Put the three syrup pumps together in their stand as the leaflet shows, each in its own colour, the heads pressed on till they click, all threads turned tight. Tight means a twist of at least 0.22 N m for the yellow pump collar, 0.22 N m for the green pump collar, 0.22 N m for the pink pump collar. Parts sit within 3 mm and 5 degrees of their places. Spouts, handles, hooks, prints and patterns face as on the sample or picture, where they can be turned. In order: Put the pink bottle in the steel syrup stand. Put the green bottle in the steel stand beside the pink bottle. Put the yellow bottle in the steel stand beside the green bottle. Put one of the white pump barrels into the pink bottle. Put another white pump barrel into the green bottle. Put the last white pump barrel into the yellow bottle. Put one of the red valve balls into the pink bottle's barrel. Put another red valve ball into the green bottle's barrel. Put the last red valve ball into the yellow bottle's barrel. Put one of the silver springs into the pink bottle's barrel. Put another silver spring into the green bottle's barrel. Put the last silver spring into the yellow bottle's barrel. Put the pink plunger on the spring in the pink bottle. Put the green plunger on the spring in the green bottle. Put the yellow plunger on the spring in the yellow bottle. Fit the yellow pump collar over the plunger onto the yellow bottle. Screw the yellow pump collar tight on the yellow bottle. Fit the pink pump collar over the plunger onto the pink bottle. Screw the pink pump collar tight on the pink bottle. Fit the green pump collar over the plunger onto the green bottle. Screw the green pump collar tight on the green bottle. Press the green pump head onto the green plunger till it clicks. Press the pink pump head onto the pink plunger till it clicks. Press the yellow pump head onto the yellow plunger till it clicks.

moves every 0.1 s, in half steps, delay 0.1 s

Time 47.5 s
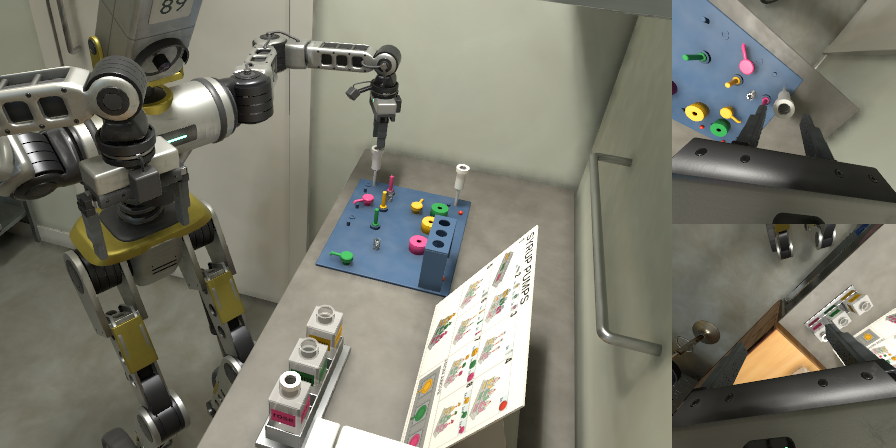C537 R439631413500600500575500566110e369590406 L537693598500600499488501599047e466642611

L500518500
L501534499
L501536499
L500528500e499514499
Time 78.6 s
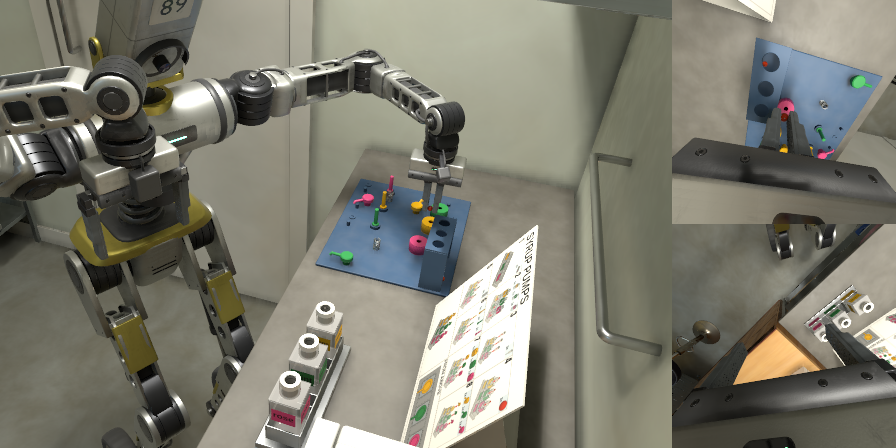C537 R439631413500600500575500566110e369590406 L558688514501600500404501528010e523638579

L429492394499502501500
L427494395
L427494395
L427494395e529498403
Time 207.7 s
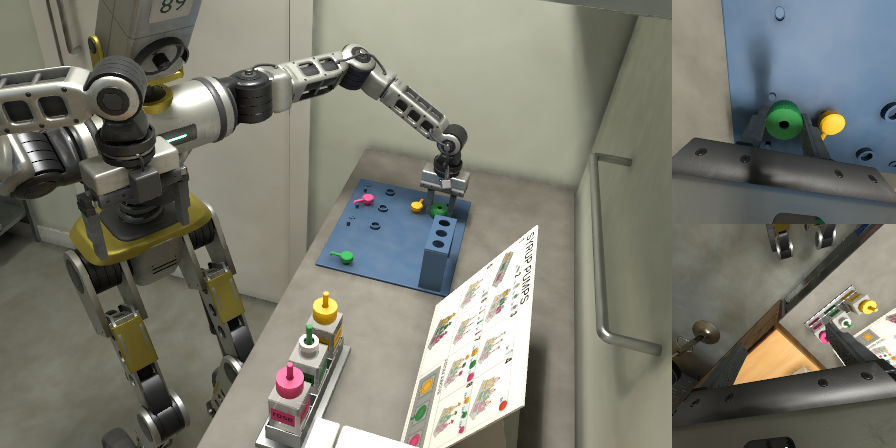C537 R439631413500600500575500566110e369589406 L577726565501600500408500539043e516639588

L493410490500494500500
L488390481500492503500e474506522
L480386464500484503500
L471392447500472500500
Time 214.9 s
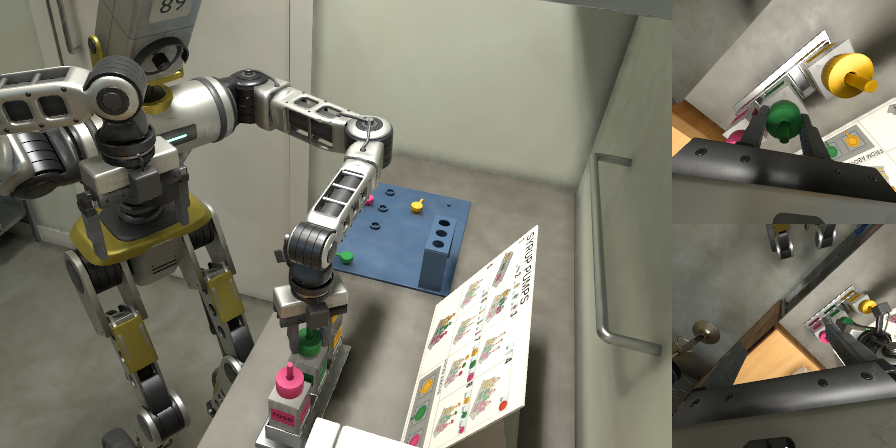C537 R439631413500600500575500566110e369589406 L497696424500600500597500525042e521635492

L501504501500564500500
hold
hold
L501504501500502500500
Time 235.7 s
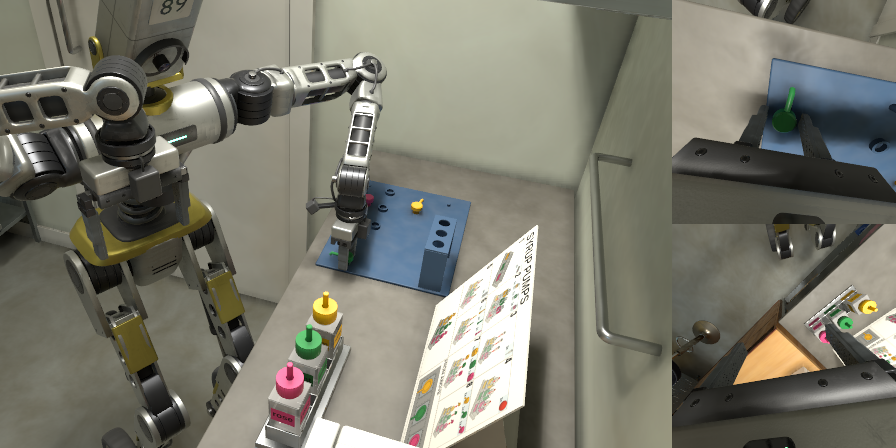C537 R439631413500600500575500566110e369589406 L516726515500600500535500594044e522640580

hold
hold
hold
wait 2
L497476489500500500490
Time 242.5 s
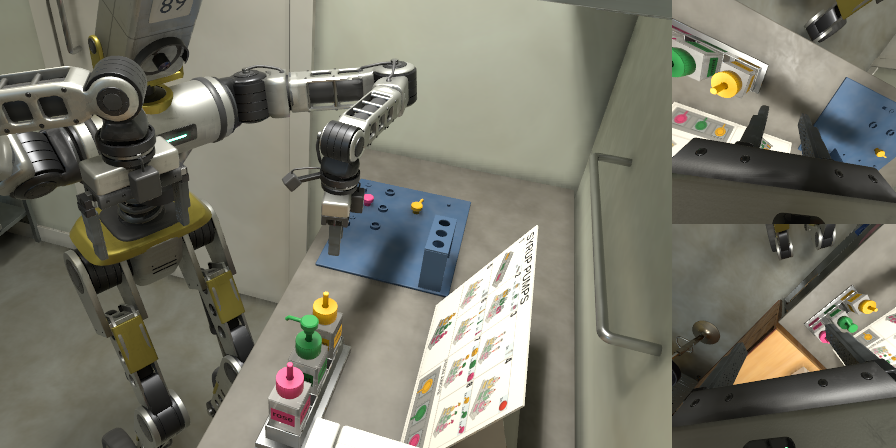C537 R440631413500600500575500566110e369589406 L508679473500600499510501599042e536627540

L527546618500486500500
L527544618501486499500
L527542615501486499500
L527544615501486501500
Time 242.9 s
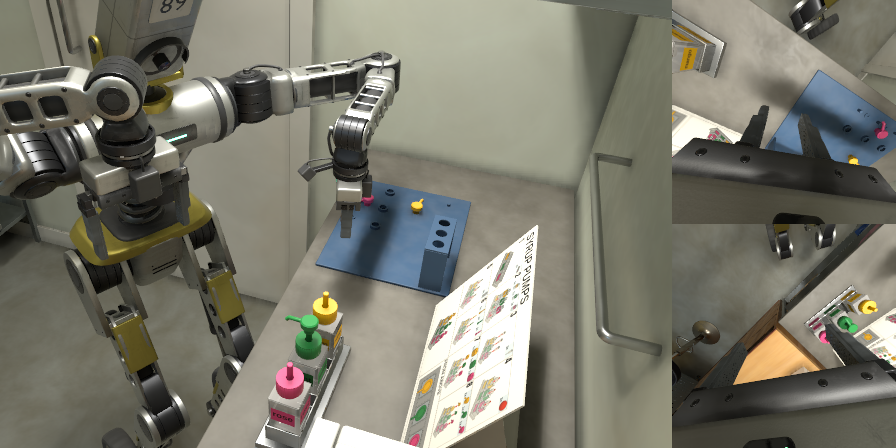C537 R440631413500600500575500566110e369589406 L514689499500600499500501600042e529634570

L527544618501486501500
L527542618501486499500e393516605
L527542615501486499500e388516588
L527542615500486500500
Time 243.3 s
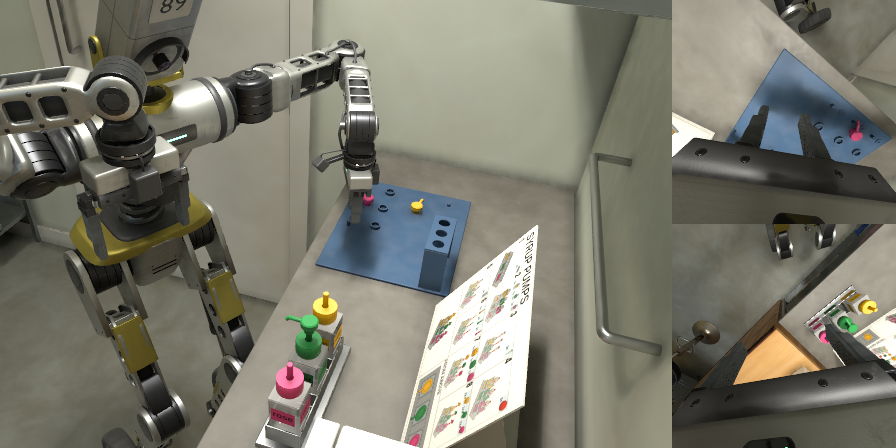C537 R439631413500600500575500566110e369589406 L519698524500600499489501599042e508638595

L529542617500486500500
L527544618503486500500e406498541
L527544615501486499500
L527542612500486500500
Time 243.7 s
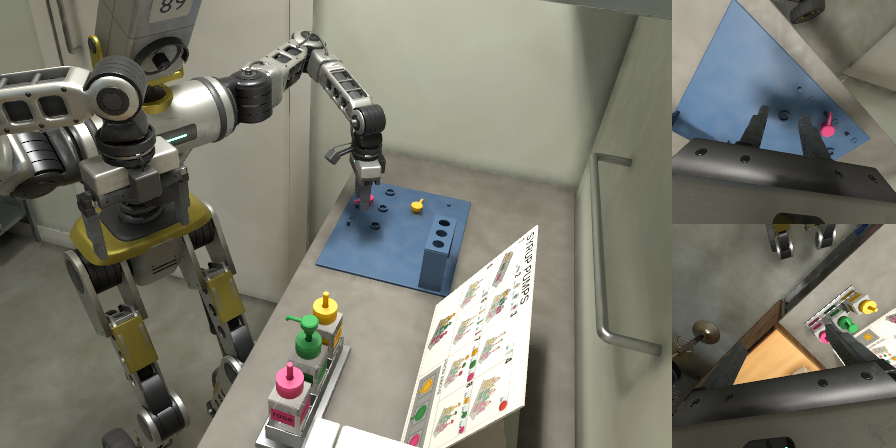C537 R439631413500600500575500566110e369589406 L525707549500600500479500598042e485638608

L526538608500488500500e452494510
L520530584501490499500e469502505
L513520557501494499500e479506504
L508510528
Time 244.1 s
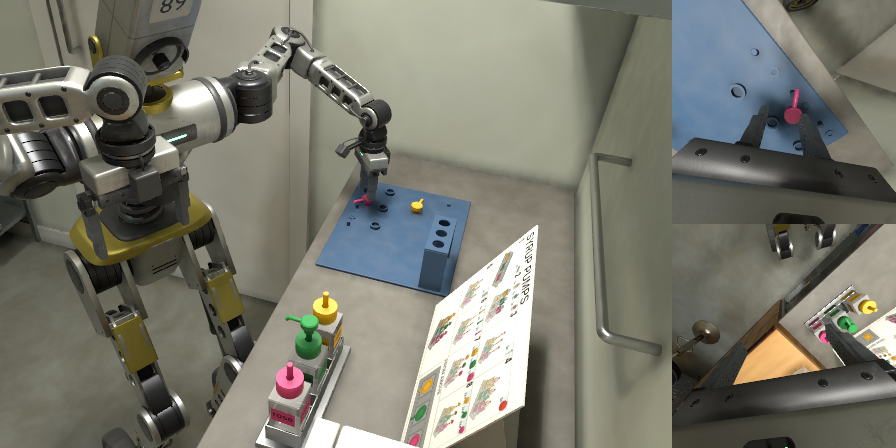C537 R439631413500600500575500566110e369589406 L530716571500600500470500595042e474638611

L503504509500498500500
L500500500
hold
L500502500500498500500
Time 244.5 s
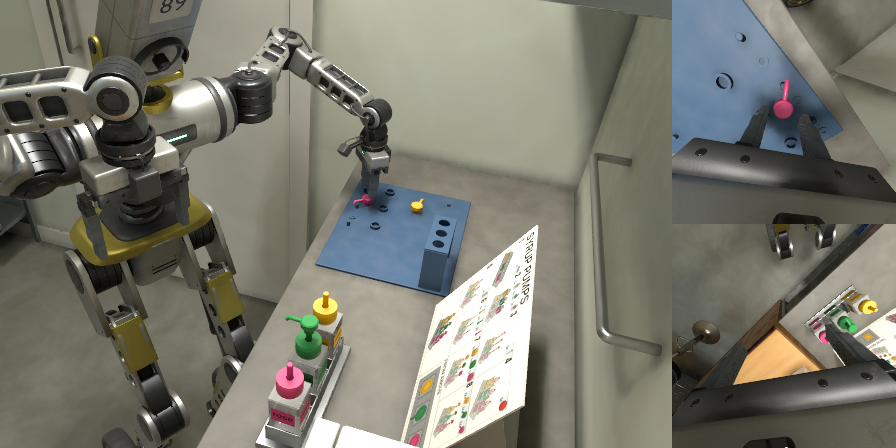C537 R439631413500600500575500566110e369589406 L531717575500600500469500595042e473638611

L501518499500490500500
L503534497500482500500
L501540499500486500500
L501536499
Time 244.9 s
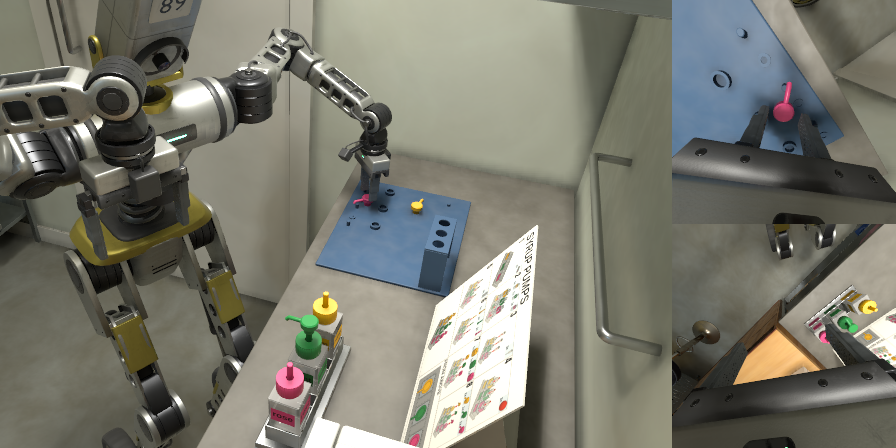C537 R439631413500600500575500566110e369589406 L531721575500600500462500593042e474639611

L501522499
hold
hold
L500498500500500500480
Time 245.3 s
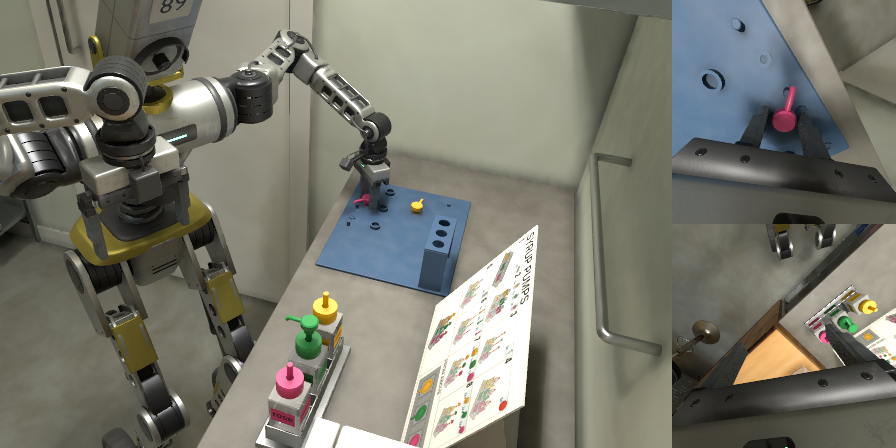C537 R440631413500600500575500566110e369589406 L531726575500600500460500592042e476640610

hold
hold
hold
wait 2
L496476487500500500490e494504500
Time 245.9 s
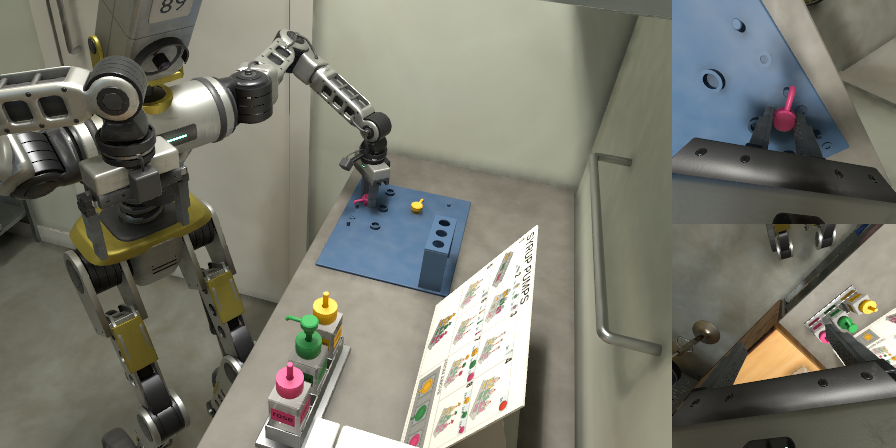C537 R439631413500600500575500566110e369589406 L531725575500600500460500592028e476640610

L491454467500504500500
L482444432500508500500
L475448399501512501500e537498492
L471452381501514501500e563502484
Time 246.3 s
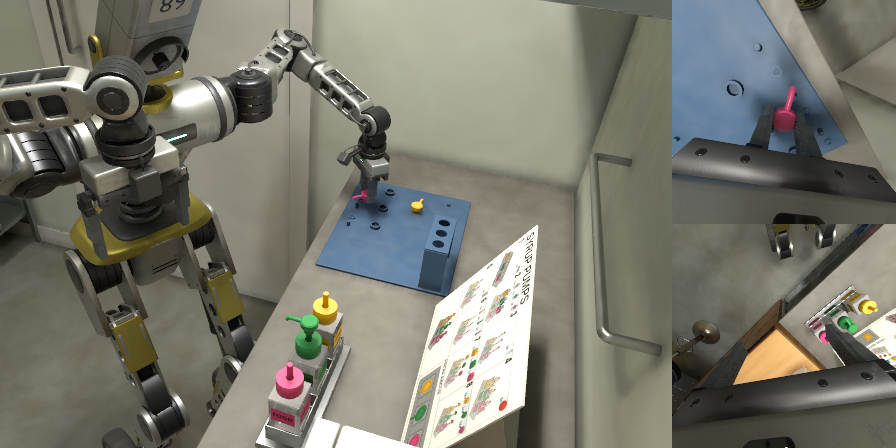C537 R439631413500600500575500566110e369589406 L529718567500600500463501593028e476639610

L471454375500516500500e580506473
L467458376500516500500e593504464
L470456376499516499500e606496448
L467460376499516501500e616498425
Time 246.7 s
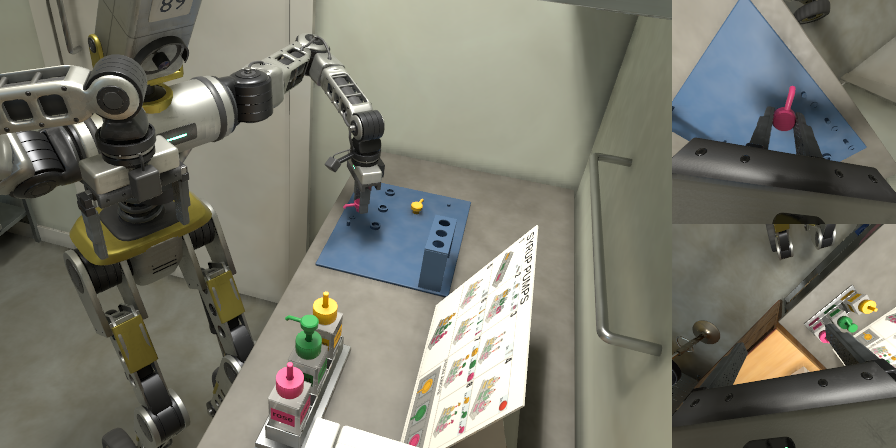C537 R439631413500600500575500566110e369589406 L523707541501600500473500596028e493639605

L470456373499514501500
L469458375499514501500
L469458375499516501500
L470456373499516501500
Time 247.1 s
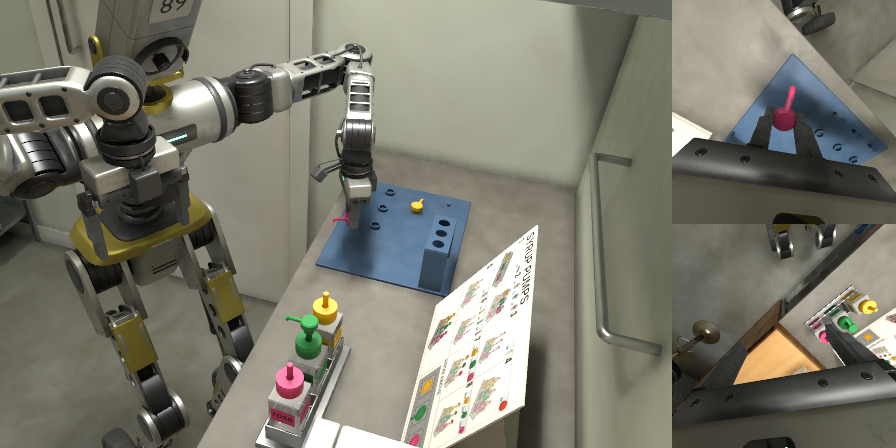C537 R440631413500600500575500566110e369589406 L517698514500600500484500599028e518637586

L469456375500516500500e568460357
L469456375500516500500
L469456375499516499500
L469458375497516500500
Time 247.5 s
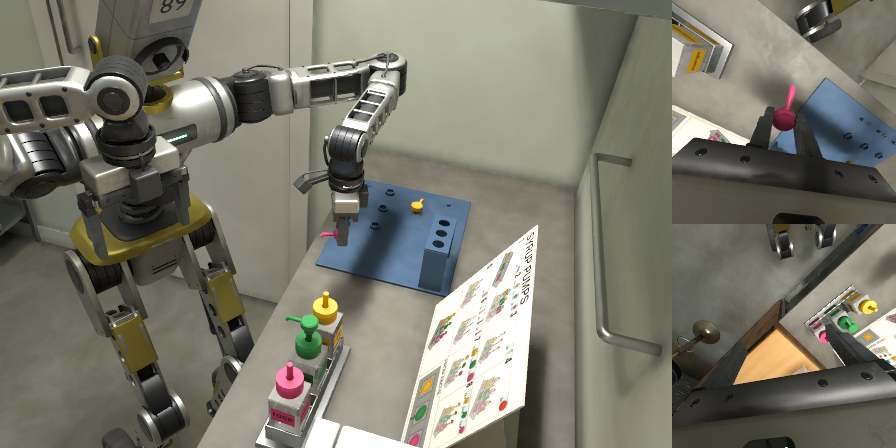C537 R439631413500600500575500566110e369589406 L510689487500600501496499600028e534629554

L469458375499516501500
L469458375499518501500
L469460375499518499500
L470464373499516499500e460474380
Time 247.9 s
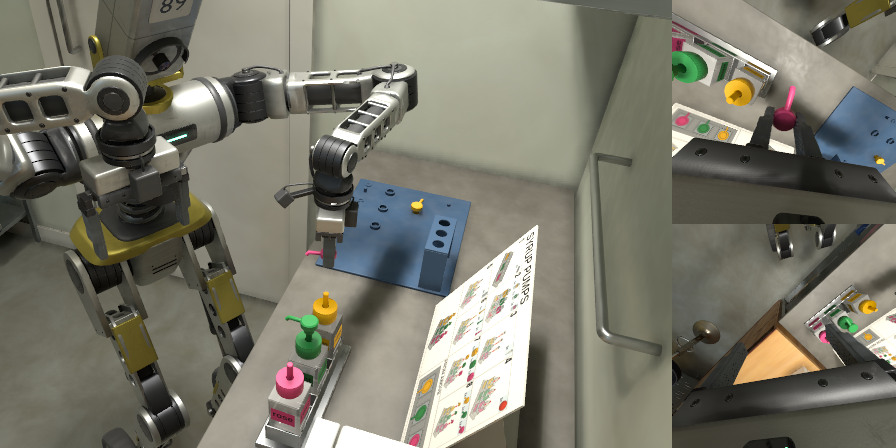C537 R439631413500600500575500566110e369589406 L504679460500600501508499600028e534624525

L469470372499514501500
L469478369497514500500
L469488369499516499500
L470500376499516499500
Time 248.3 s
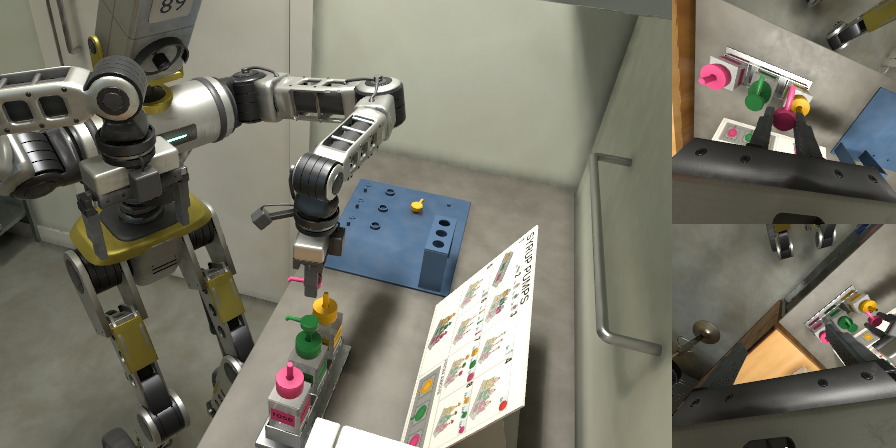C537 R439631413500600500575500566110e369589406 L497673432500600501519500598028e523620499

L473508385497516500500
L481514408497512500500
L487516435499508499500
L496514465
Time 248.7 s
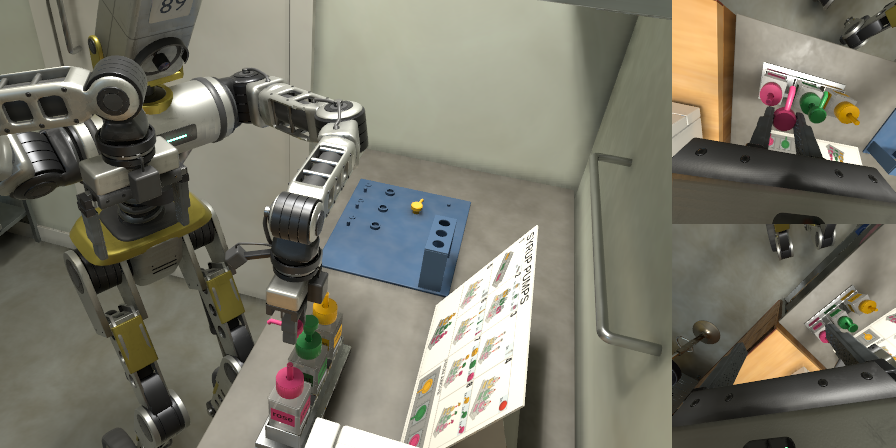C537 R439631412500600500575500566110e369589406 L491673408499600501529500596028e505623478

L502506487499502499500
hold
hold
L503516500500498500500
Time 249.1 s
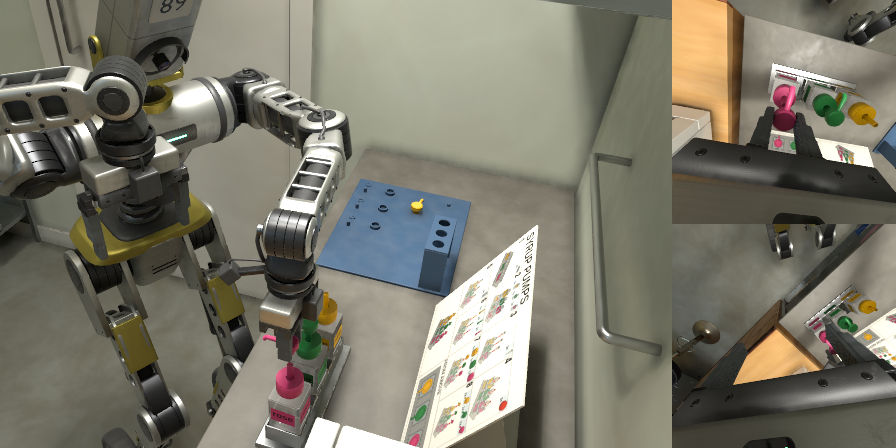C537 R440631413500600500575500566110e369589406 L490675404500600500532500595028e500624475

L503532500
L501536501500498500500
L501530501500498500500
L500526500
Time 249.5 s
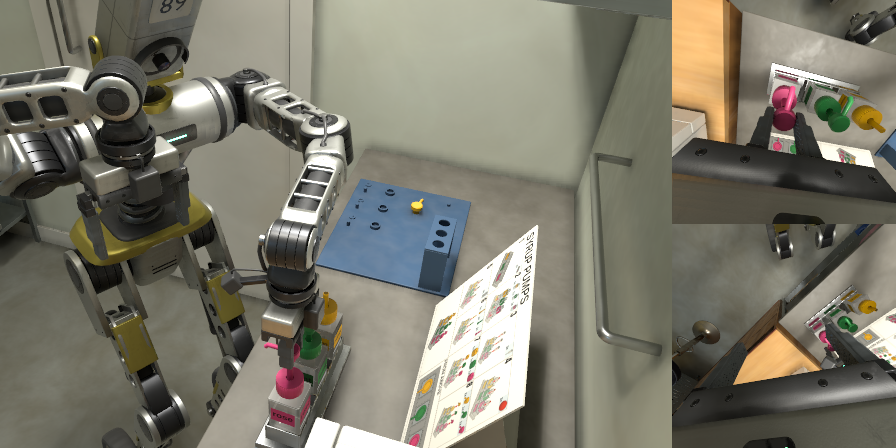C537 R440631412500600500575500566110e369589406 L491680404500600500530500595028e501627475

L500520500
L500512500
hold
hold
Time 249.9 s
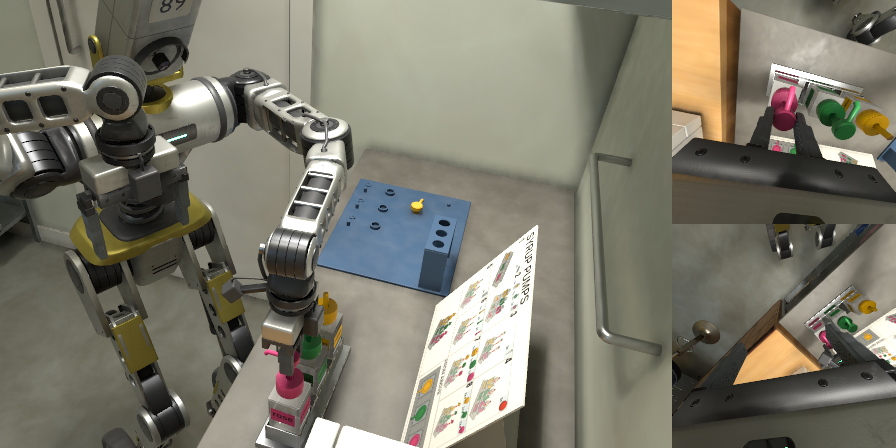C537 R439631413500600500575500566110e369589406 L490683404500600500530500595028e502628475

L500516500
L501526501
L501532501
L501538501
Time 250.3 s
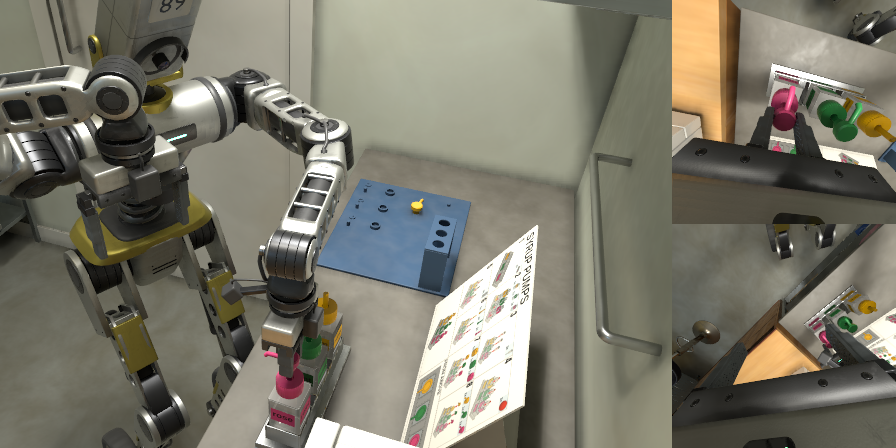C537 R439631413500600500575500566110e369589406 L490684403500600499530501595028e502629475

L501534501
hold
hold
L501528501
L501516501
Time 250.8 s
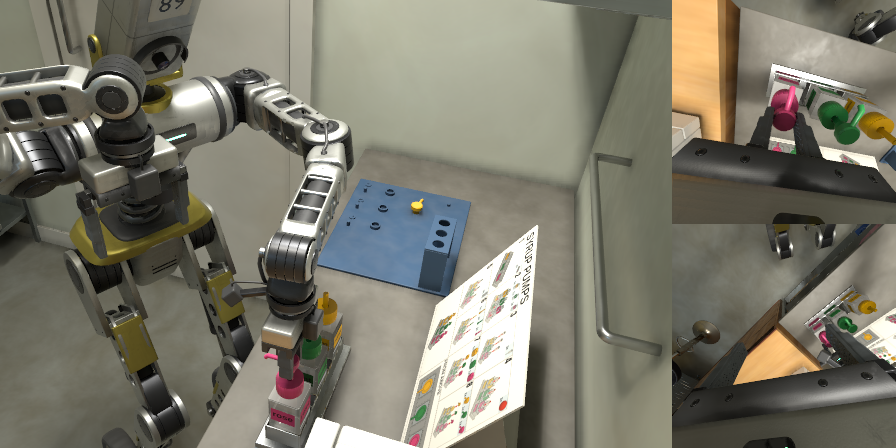C537 R439631413500600500575500566110e369589406 L490685404500600499530501595028e502630475

L501504501
L501502501
hold
hold
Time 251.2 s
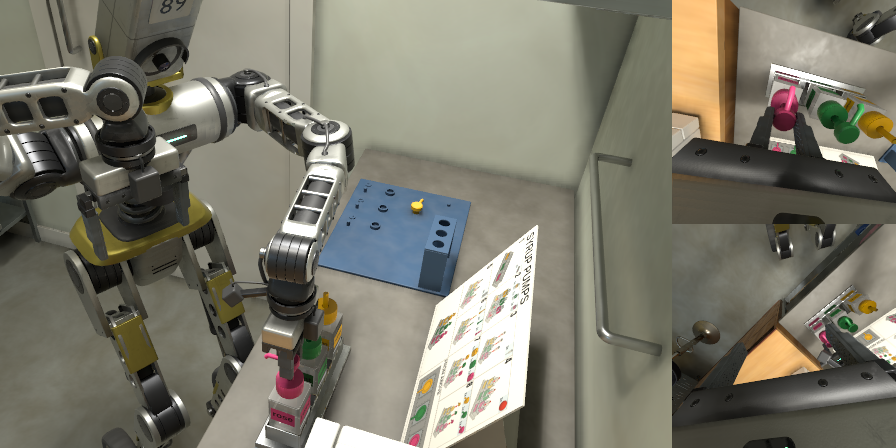C537 R439631413500600500575500566110e369589406 L490685404500600500530500595028e502629475

L500502500
L500502500500500500514
hold
hold
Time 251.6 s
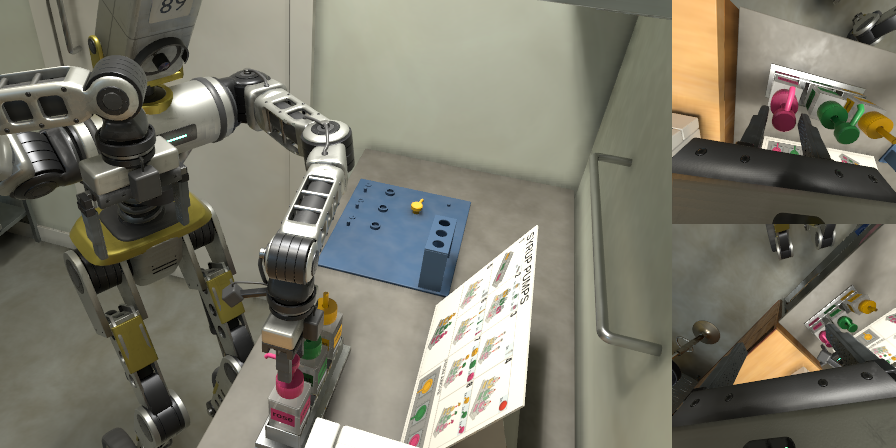C537 R439631413500600500575500566110e369589406 L490685404500600500530500595042e502629475

hold
L500494500
L503472503500498500500
L504446510500496500503
L514430531500484500500
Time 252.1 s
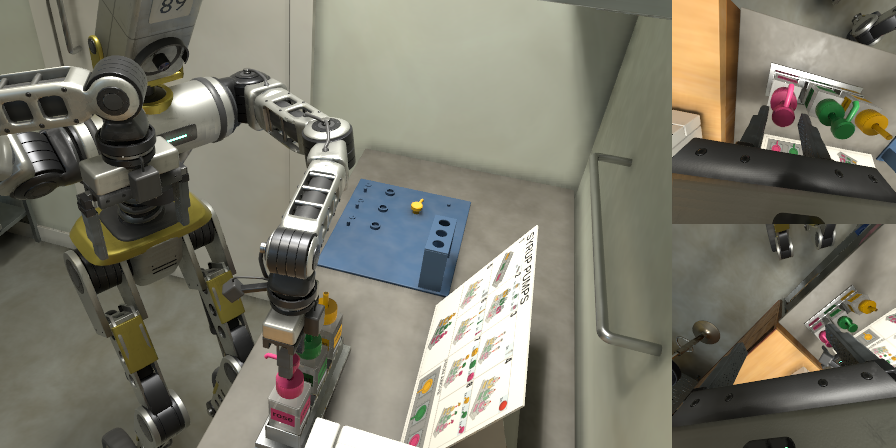C537 R439631412500600500575500566110e369589406 L491681404500600500529500596043e502628475

L524430557500472500500
L542454587500456500500
L550484610501446501500e589476598
L556502621501442501500e584484611
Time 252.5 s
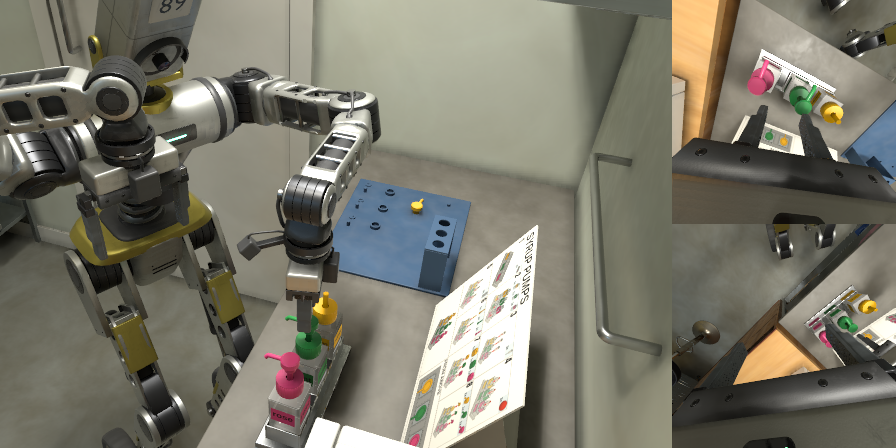C537 R439631412500600500575500566110e369589406 L497670419500600499504501600045e513620486

L554510623501442501500
L551520620503440500500
L551528617503440500500
L553536616500440500500
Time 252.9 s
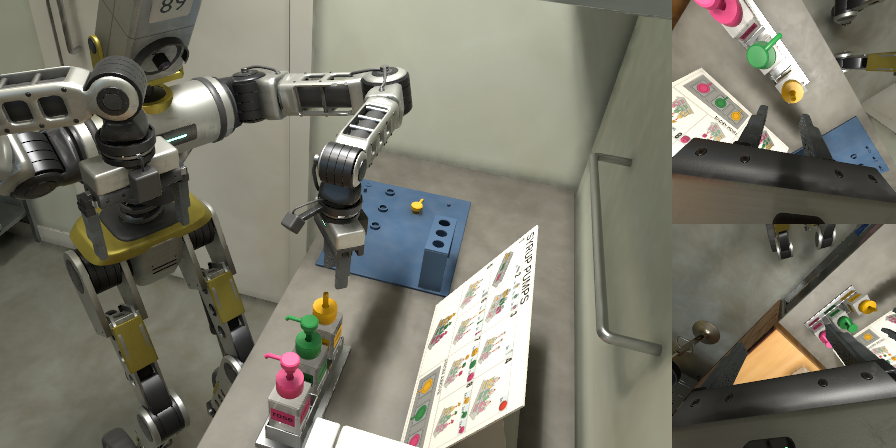C537 R439631413500600500575500566110e369589406 L508672445500600500462500592045e529619510

L553542616500440500500
L551544617501442501500
L551544617501442501500e503524622
L551544617503442500500
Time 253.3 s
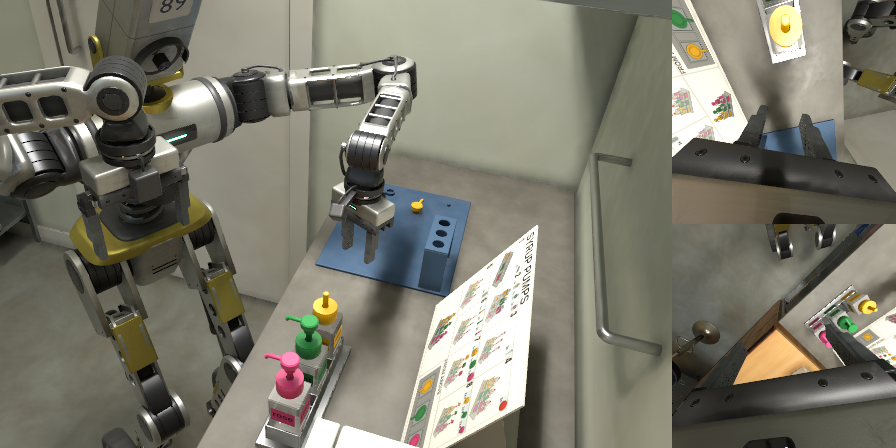C537 R439631413500600500575500566110e369589406 L519681470500600499426501567045e535624537

L551542614501444499500
L553542616500444500500
L553542616501442501500
L551544617501442501500
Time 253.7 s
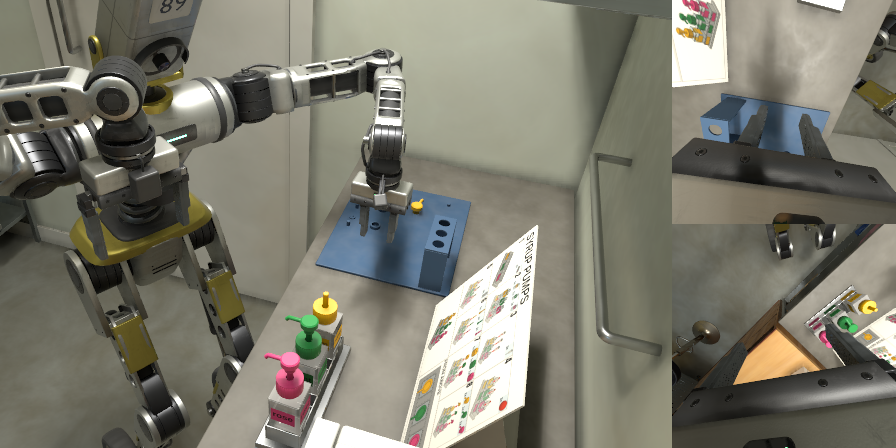C537 R439631413500600500575500566110e369589406 L531690495500600499404500530045e531631564

L551544614501444499500
L553542616501444499500
L553542616500442500500
L553542616500442500500e436518564
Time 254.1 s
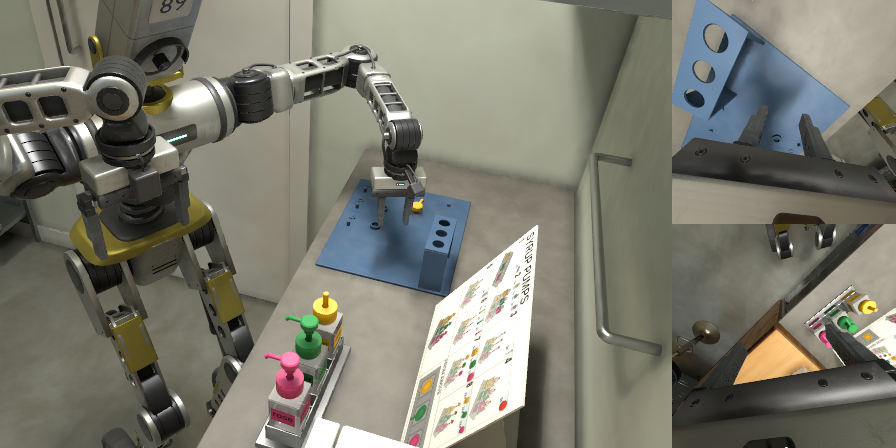C537 R439631413500600500575500566110e369589406 L542699520500600500401500487045e518637585

L550542616503444500500e442518553
L551542614501444499500e451516539
L551542614500442500500e461508529
L551540614500444500500e470504521
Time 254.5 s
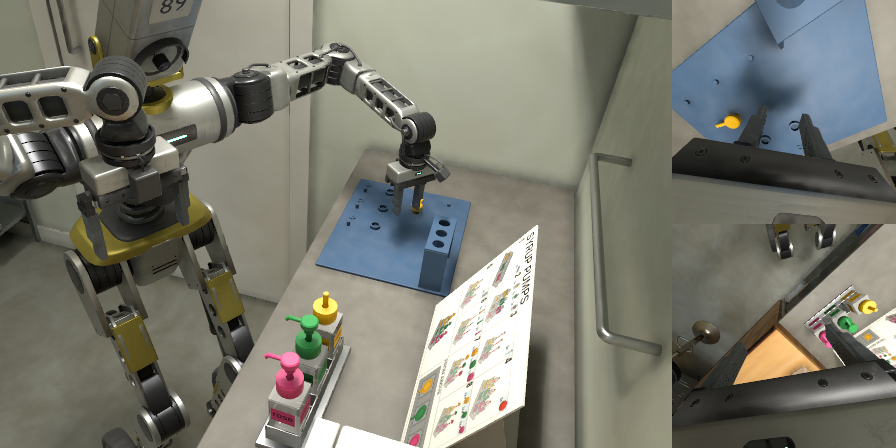C537 R439631413500600500575500566110e369589406 L552709545500600500415500447045e506641597

L549538608501446499500e481506512
L539530584501458499500e491504505
L526522559501472499500e494506503
L514510529501486499500
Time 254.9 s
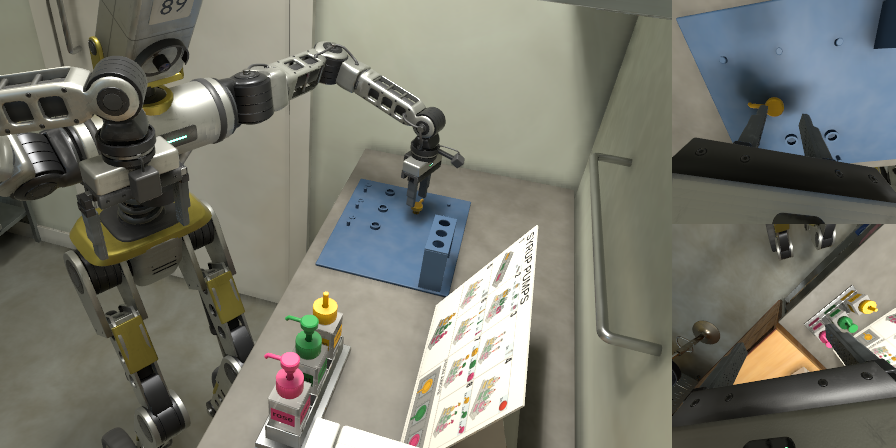C537 R439631413500600500575500566110e369590406 L561716566499600500440500420045e501642600

hold
L501500499500500500500
L500500497
L500500497500502500500
L499500499500514500500
